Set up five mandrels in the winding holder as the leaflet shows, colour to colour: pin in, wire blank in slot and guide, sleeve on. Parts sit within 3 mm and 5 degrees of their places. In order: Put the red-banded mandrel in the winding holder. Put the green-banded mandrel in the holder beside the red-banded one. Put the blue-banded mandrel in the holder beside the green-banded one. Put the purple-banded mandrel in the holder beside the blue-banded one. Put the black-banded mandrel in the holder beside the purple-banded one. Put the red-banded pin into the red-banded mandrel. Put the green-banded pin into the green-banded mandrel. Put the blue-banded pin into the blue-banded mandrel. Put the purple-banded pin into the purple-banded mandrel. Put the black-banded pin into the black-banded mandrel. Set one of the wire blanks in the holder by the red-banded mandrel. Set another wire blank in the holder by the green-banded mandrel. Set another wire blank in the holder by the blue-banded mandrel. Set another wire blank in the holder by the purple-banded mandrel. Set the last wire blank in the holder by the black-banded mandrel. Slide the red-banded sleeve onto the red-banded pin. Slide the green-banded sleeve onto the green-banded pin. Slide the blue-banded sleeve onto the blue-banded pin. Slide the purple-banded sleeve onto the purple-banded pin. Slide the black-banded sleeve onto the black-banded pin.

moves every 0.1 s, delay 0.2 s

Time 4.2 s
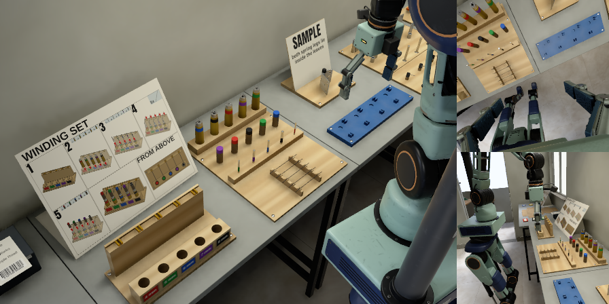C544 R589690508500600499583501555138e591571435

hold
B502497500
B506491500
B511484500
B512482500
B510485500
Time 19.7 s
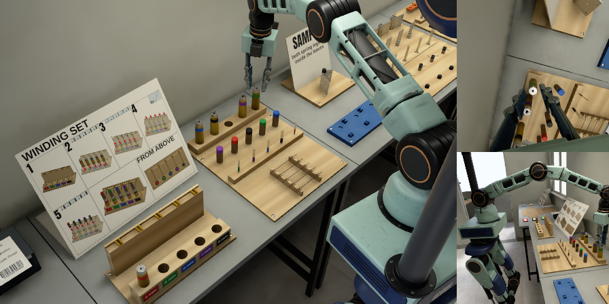C544 R524732567499600500596501472036e557631491

hold
hold
hold
R500500500500500500464
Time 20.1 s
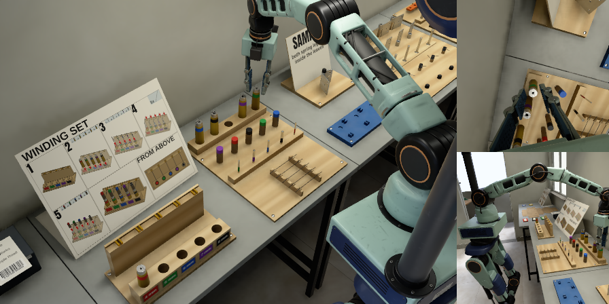C544 R524734567499600500596501472036e557632491

hold
hold
hold
hold
hold
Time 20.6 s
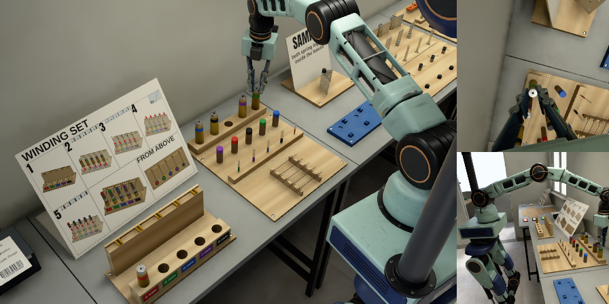C544 R524734567499600500596501472019e557632491

R500492500
R500478500
R501465495500498500500
R501459487500495500500
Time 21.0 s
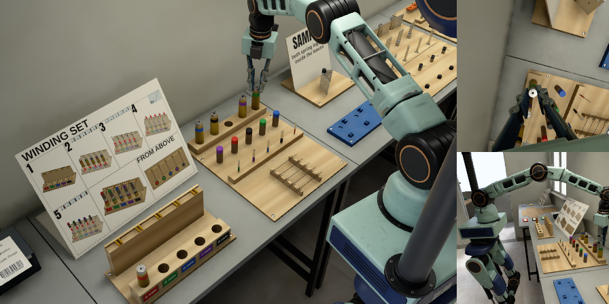C544 R524729567499600500596501472019e557629491

R501461475499493499500
R501469462499491499500
R500480453499490500500
R499488449499490500500
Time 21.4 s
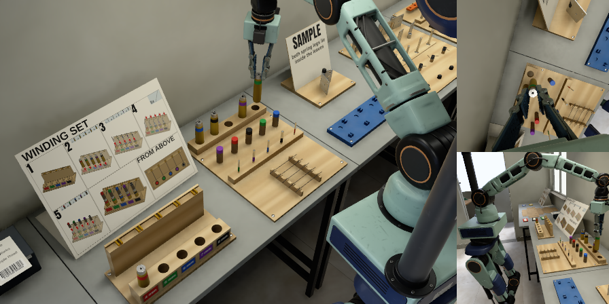C544 R524713556499600501598501482019e559610482

R496493448499490499500
R493497447499490499500
R491500447499490499500
R490501448499490499500
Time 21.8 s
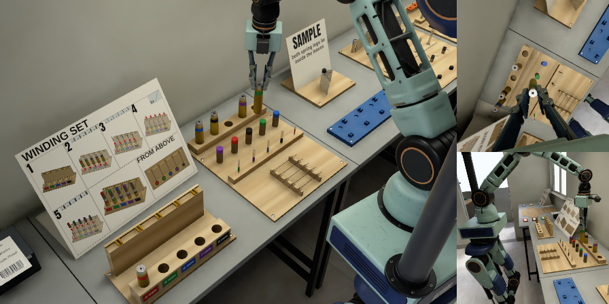C544 R523710533499600501600501497019e561594468

R488502448499490500500
R486502449499490500500
R484502450500490500500
R482502450500490500500
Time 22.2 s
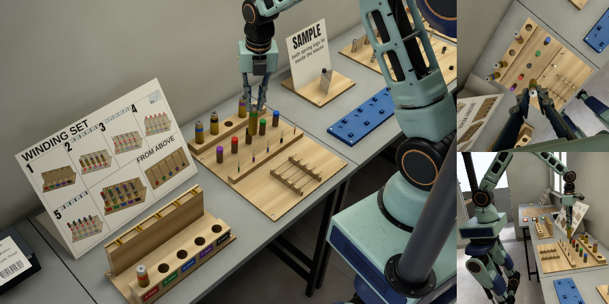C544 R518710510499600500599500513019e561586456

R481501449499490500500
R481501450499490499500
R479502451499489499500
R478503451499490500500
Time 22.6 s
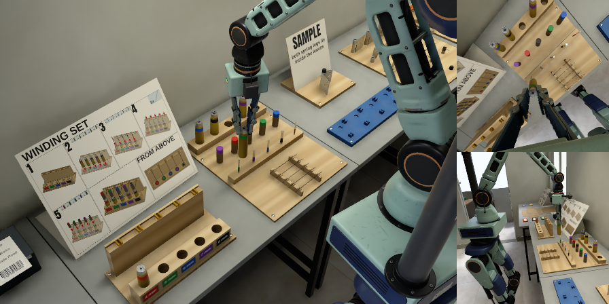C544 R511711488500600501596500528019e560581446

R477502452500490500500
R476501452500490500500
R475502453499490500500
R474502453499490500500
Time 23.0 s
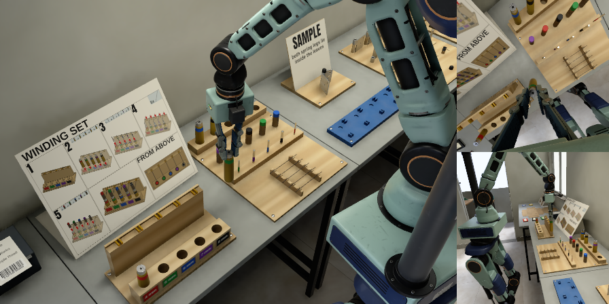C544 R501712466500600501590499543019e557580438

R473502454500490500500
R473501454500490501500
R472502455499490501500
R471502455499490500500
